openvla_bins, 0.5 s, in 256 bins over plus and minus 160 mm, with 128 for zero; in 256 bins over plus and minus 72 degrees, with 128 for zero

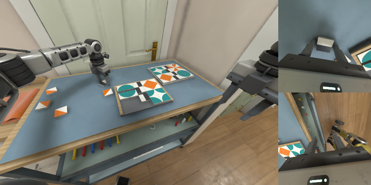R 278 45 271, 0 74 67, 33 63 -70, 52. L -221 -67 585, 0 74 67, 85 35 -39, 63. Base. Head 10 42. Camera 368, 0 -74 -67

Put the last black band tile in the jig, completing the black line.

128 128 128 128 128 128 121 128 124 124 128 128 128 87 128 128 128 128 128
